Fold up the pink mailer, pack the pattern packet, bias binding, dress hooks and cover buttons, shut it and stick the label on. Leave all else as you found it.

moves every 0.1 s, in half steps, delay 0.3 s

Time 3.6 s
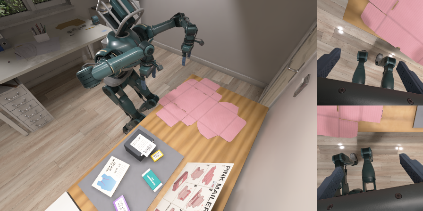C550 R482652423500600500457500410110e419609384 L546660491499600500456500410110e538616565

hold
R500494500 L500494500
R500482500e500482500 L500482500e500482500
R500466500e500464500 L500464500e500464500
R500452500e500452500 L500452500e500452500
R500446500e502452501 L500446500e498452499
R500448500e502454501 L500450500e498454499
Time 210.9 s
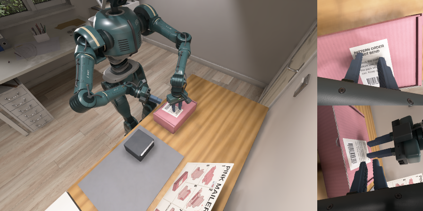C550 R497670399591531471525406478014e412619357 L520682396504600496409503460030e535611470

R457474433498522511500e436470497 L501522498
R473482457498514506500 L500514500
L500508500
L492492505
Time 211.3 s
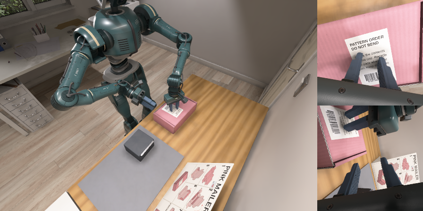C550 R488664384582537456529407476049e397613356 L519686398504600497409503460030e535613470

R501502498 L484476514
L469474527e516478512
L460488537
L470510526
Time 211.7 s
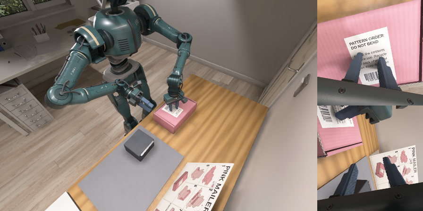C550 R487663381581537454529408475050e395612356 L517684399504600497409502460030e536612471

L489520510
L500526500
L500524500
L500516500
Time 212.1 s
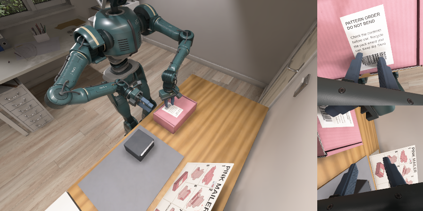C550 R486663382581537454529407475050e395612356 L512684404504600496409503460030e538611473

hold
hold
hold
hold
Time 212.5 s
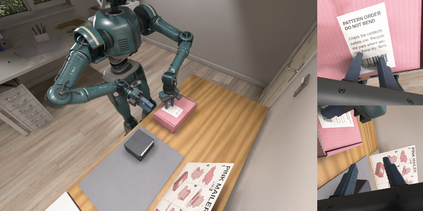C550 R486663382581537454529407475050e395612356 L512686404504600496409502460030e537612473

L500466504
L501424513500500500509
L508406536e532442532
L515420566500500500515
L520440588
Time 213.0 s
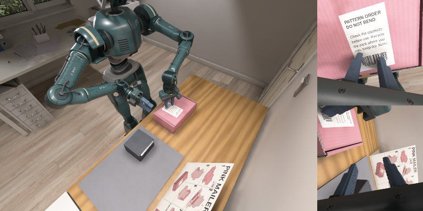C550 R486663381581537454529408475050e395613356 L512679405504600496409502460034e539609474

L521454598502500501512
L522458604
L520462595
L513476562
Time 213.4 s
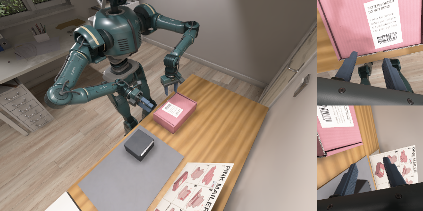C550 R486663382581537454529407475050e395612356 L516665421504600496409502460058e549600489

L504492524
L501500503
hold
hold
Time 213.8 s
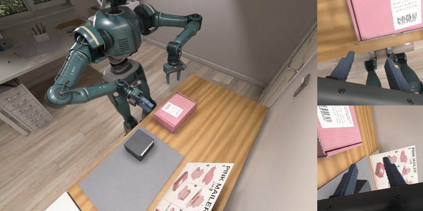C550 R486663382581537454529407475050e395612356 L519660434504600496408502460060e553598502

hold
hold
hold
hold
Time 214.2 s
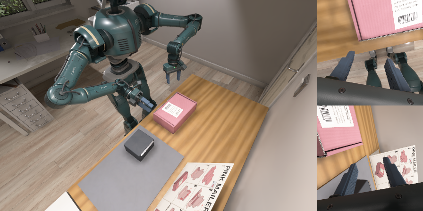C550 R486663382581537454529407475050e395612356 L519660434504600497408502460060e553598502

hold
hold
hold
hold
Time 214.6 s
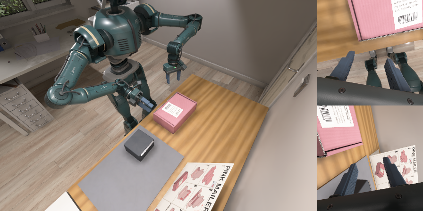C550 R486663382581537454529407475050e395612356 L519660434504600497408502460060e553598502

hold
hold
hold
hold
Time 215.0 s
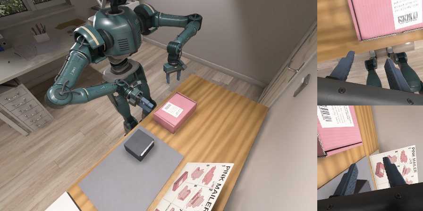C550 R486663382581537454529407475050e395612356 L519660434504600497408502460060e553598502

done
